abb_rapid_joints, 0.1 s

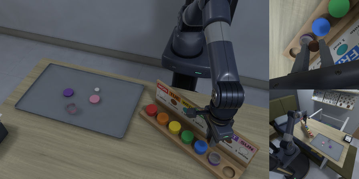R joints -19 51 55 0 74 -102, 609 190 126, 0 0 -100, -86 -51 0, 21. Torso joints 505. Base. Camera 1119 117 871, -63 -24 -74, -34 94 -1
MoveAbsJ [-19.0,51.2,54.7,0.2,74.1,-101.8], vmax, fine, tool0;
g_MoveTo 21.2;
Set_torso [505.0];
Set_base [0.0,0.0,0.0];

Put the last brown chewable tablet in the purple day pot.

MoveAbsJ [-21.0,56.5,50.9,0.4,72.1,-101.3], vmax, fine, tool0;
g_MoveTo 18.3;
Set_base [0.0,-0.1,0.0];
